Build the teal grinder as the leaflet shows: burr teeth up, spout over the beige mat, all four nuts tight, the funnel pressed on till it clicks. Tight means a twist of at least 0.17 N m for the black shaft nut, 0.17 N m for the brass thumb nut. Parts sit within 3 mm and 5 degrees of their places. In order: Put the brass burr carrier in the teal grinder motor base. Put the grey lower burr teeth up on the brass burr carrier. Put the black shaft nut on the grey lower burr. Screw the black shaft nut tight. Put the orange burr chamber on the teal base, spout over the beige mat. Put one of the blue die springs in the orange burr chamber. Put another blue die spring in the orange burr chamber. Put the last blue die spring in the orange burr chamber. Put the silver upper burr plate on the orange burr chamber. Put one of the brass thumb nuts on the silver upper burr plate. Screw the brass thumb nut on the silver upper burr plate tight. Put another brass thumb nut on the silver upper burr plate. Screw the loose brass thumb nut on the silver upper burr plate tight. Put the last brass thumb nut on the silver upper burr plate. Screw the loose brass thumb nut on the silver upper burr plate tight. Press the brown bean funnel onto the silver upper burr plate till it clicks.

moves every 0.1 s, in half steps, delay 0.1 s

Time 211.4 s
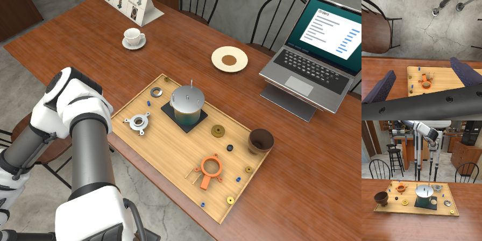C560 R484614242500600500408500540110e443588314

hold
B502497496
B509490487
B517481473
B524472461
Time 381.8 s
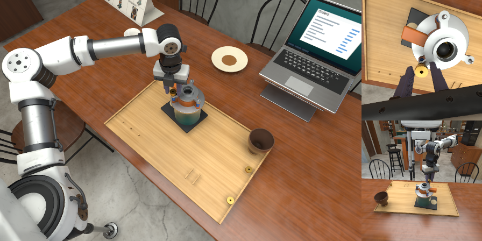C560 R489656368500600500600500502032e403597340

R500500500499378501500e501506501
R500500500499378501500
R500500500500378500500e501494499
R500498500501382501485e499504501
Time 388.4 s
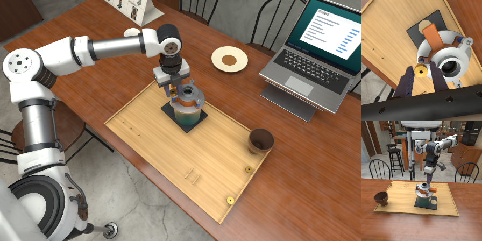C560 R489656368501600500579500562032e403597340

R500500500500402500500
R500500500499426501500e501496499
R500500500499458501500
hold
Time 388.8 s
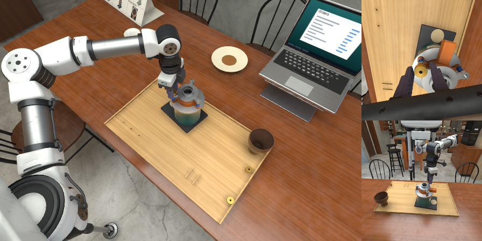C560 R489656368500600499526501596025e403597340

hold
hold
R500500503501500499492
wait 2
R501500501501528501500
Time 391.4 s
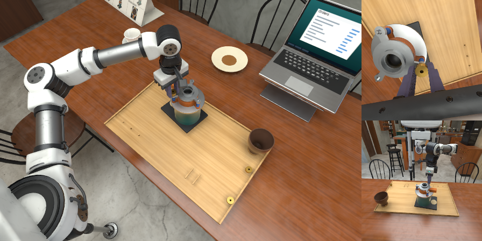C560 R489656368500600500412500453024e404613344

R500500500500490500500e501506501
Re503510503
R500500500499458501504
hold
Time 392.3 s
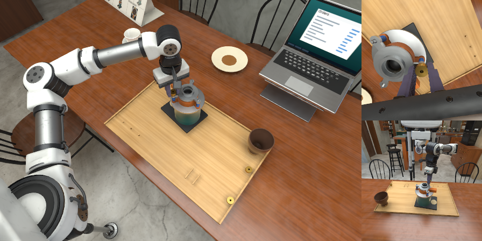C560 R489656368500600500410500456023e404613344

R503500500500536500500e499494499
R503500500500536500500e499476496
R501500501500536500500
R501500501500526500500
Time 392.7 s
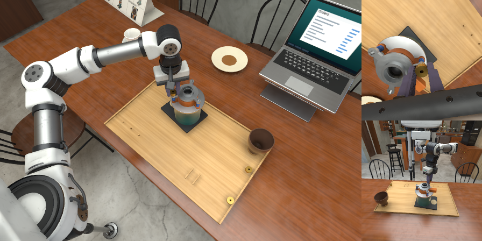C560 R489656368499600500402499480023e404611344

hold
hold
R503500500501512499500
R503500500501520499500
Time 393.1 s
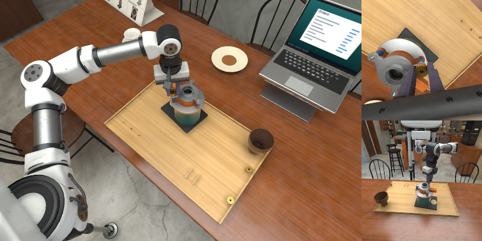C560 R489656368499600500401499486023e404611344

R501500501500524500500
R501500501500522500500
R501500501500516500500
hold
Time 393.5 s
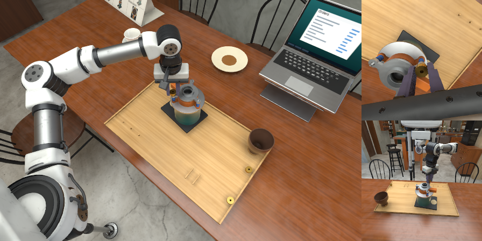C560 R489656368499600500400499499023e404612344

hold
R503500500500502500514
R503500500500502500509
hold
hold
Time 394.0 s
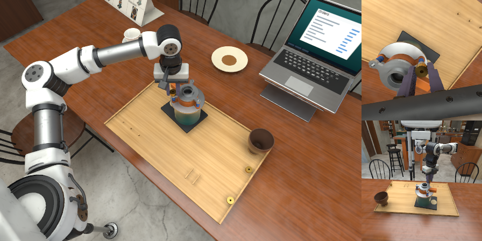C560 R489656368499600500400499500031e404612344

hold
hold
hold
hold
R499484499
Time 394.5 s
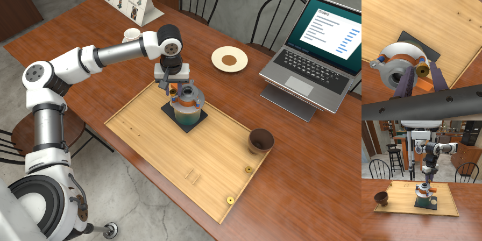C560 R489656368499600500400499501032e404612344

R501468493500496500500
R519468468500478500500
R536480440500456500500
R549492418500442500500
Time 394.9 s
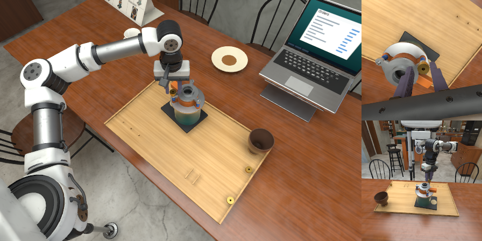C560 R492651364499600500400499490032e406607344

R553502409500436500500
R553512406500434500500
R553520406500434500508
R553528409499430499500
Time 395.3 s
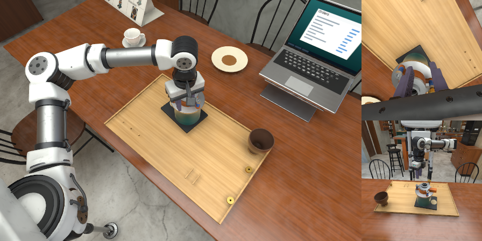C560 R503652345499600500415500447032e415602345

R552538410499426499500
R550544414500424500500
R549548416500426500500
R549550416500428500500
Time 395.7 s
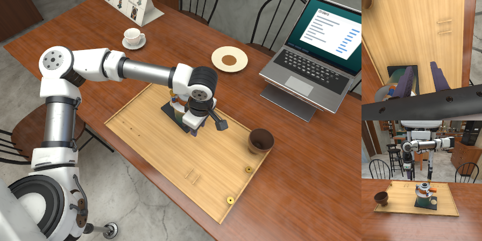C560 R514660327499600500453500412040e428599345

R549550416499430499500
R549552416499432499500
R548552417500432500500
R548552417500430500500e585526492
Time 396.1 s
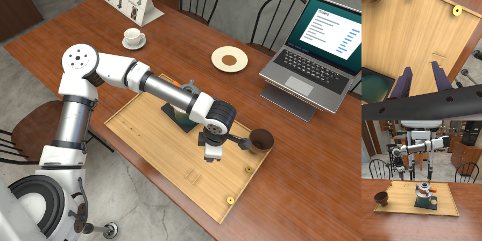C560 R524671309500600500501500400040e445598343

R548550417501428499500e588536490
R546552418500424500500
R546550421500424500500
R540550430500434500500
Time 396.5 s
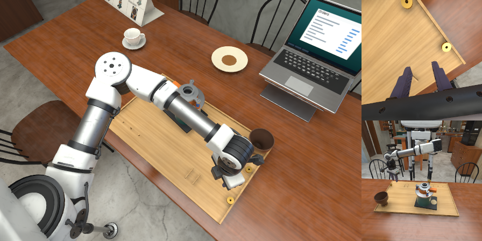C560 R534682292499600500551500414040e464603340

R533546442500448497500
R522538462500468497500
R512530477500484500500
R507518490500494500500
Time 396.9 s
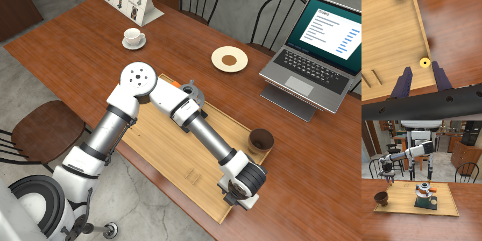C560 R540691282500600500576500435040e474606335

hold
hold
hold
R500500500
R500502500
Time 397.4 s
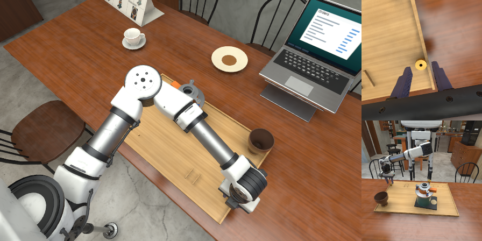C560 R541693281500600500577500436040e474607335

R499514501
R499526501
R499532501
R499530501
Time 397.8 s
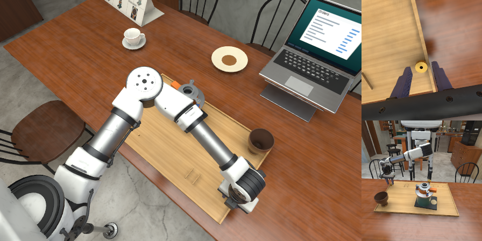C560 R541697281500600500577500436040e475609335

R499520499
hold
R500500500
R500498500500500500477
hold
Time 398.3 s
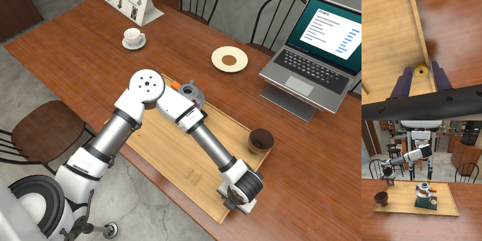C560 R540699281500600500577500436040e475610335

R500500500
hold
hold
hold
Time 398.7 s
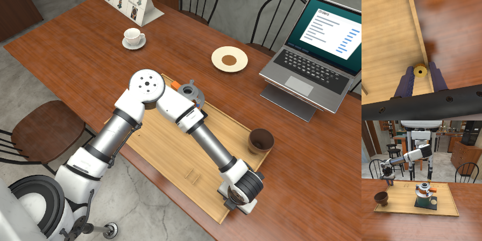C560 R541699280501600500577499436024e476610335

hold
hold
hold
hold
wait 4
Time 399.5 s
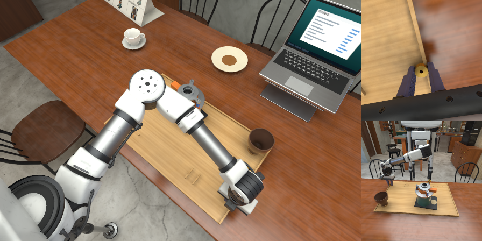C560 R541699280502600499577498436024e476611335

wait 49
R491482511
R490464518503498503500
R481446544503490503500
R478440563500480500500
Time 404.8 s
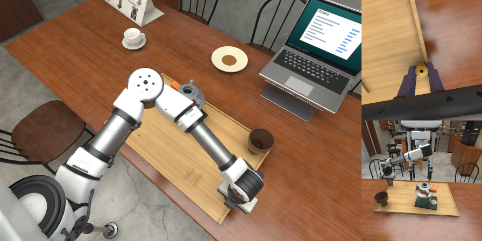C560 R540695283501600500578500437023e471607337

R474442585499472501500
R471440593500468503493
R472440594500468500504
R472440594500468500500e423478516
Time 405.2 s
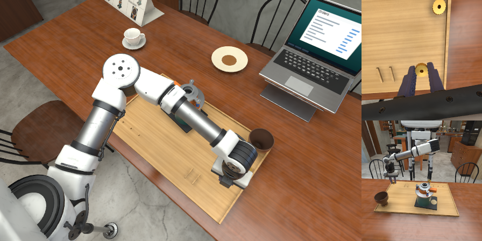C560 R534682300500600500589500454023e455599341

R471440596500468500500e426504519
R471440593501468501500e432508516
R469442594501470501500e439490506
R472440594500470500500e445482501
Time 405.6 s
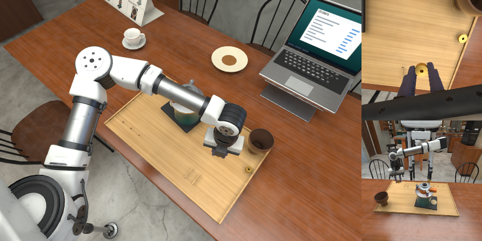C560 R528670319500600500597500476023e440598344

R472440594500468500500e449504505
R471442596500468500500e458510505
R469446597501468501500
R469450600501466501500
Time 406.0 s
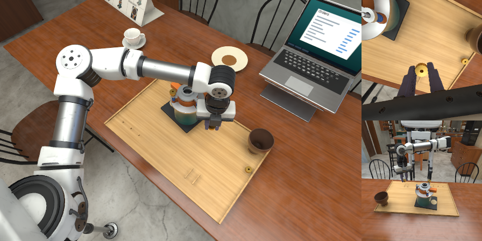C560 R522657340501600500600499498023e431598345

R468458601500466500500
R466466606500468500500
R468478607500470500500
R468490607501470501500
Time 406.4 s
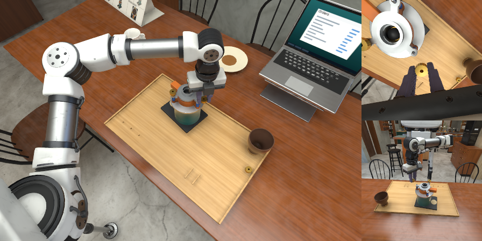C560 R515649361500600500598500522023e426596344

R469500603501468501500
R472508592501468499500
R481516566501478499500
R488522539501490501500
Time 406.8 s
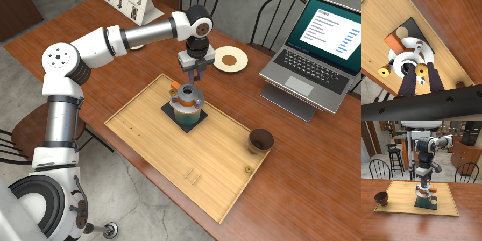C560 R508649381500600500590500543023e426598345

R496516518501496501500
hold
hold
hold
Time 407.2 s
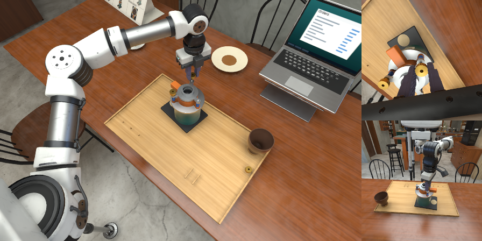C560 R507652385500600500589500546023e426599345

hold
R499502499
R496506499
R494510500
R497510500
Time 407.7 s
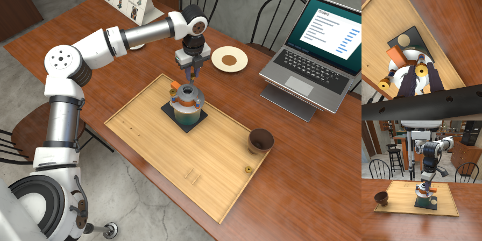C560 R506653385500600500589500546023e426599345

R500510500
R500508500
R500508500
R500508500
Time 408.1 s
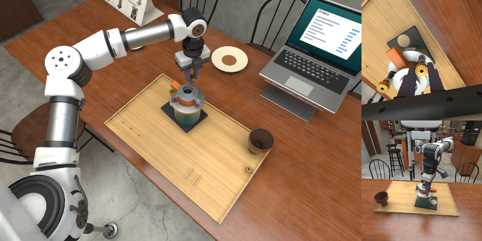C560 R506655385500600500589500546023e425600345

hold
hold
R499504501500526500500
R499504501500554500500
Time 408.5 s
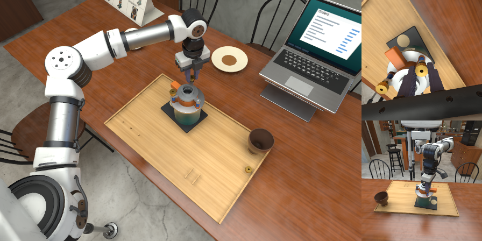C560 R507655385500600500592500540023e425601345

R499504501500584500500
R500504500500604500500
R500504500500614500500
R500504500500616500500
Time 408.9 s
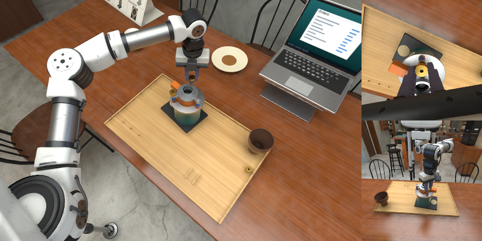C560 R506655385500600500596500473023e425603346

R499504501499616499500
R500504500499616499500
R500504500501616499500
R500504500500616497500
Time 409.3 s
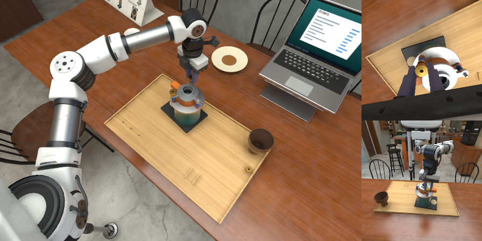C560 R506655385500600500546500411023e425606347

R500504500499616499500
R499504499500616500500
R499504499500616500500
R499504499500618500500
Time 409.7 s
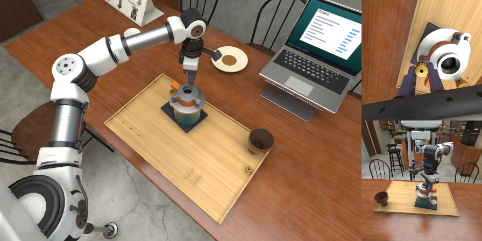C560 R506655385500600500466500406023e425609347

R499504499500618500500
R499504499500616500500
R499504499500616500500
R499504499500616500500
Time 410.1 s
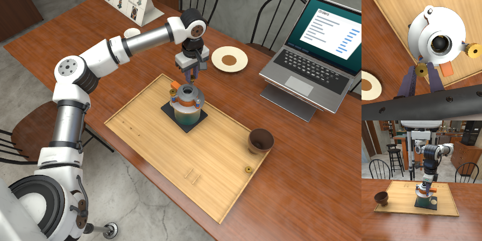C560 R506655385500600500408500462023e425611348

R499504499500616500500
R499504499500616500500
R499504499500616500500
R499504499500614500515
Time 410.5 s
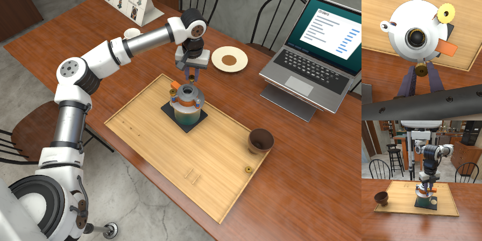C560 R507655385500600500409500542023e426612348

R499504499500596500509
R497504500500572500500
R497504500500542500500
hold
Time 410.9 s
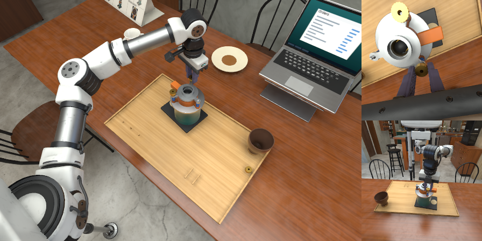C560 R506656385500600500443500582038e426614348

hold
hold
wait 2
R500500500500474500500
R500500500499444501500
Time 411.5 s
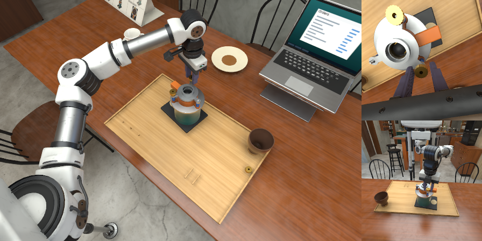C560 R506656385500600500442500582032e425614348

R500500500499412501500
R500500500500392500500
R499500499501380501500e496496499
R499500499500378500500
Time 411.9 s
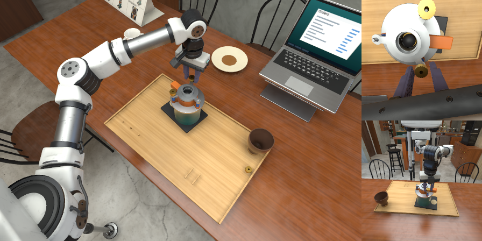C560 R506656385500600500404500529032e425612348

R501500499500378500500
R500500500499380501500
R501500499499380501500
R500500500500378500500
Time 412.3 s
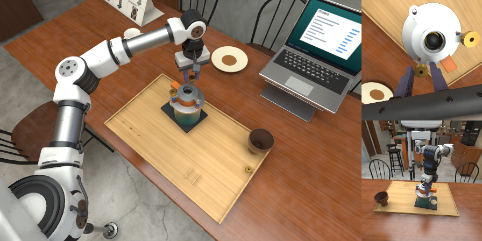C560 R506656385500600500416499445032e425610348

R500500500500378500500
R500500500500378500500
R500500500500378500500e500496500
R500500500500378500500
